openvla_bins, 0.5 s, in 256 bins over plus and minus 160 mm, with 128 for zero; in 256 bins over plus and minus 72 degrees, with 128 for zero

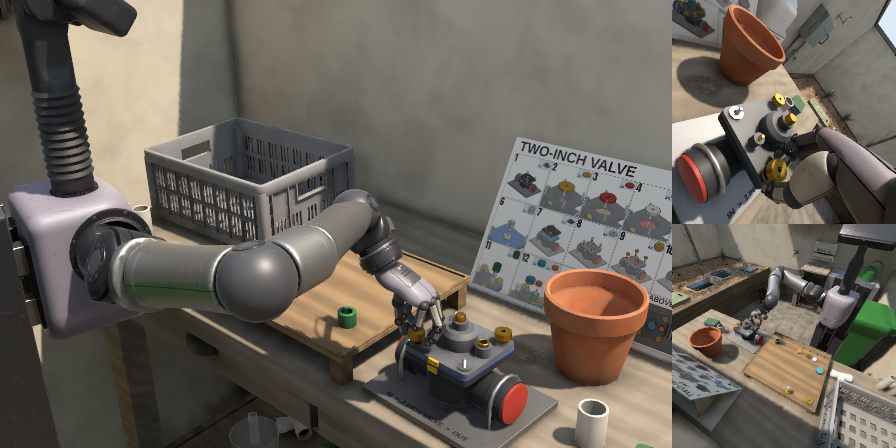R 119 160 1175, 3 90 43, 83 22 -51, 27, tips 12 19 104, 20 59 105, 5 59 105, -8 37 47. Base. Camera 768, -4 -91 -42

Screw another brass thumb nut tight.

128 128 127 125 51 92 60 129 132 128 128 125 128 128 125 128 128 125 135 128 128 128
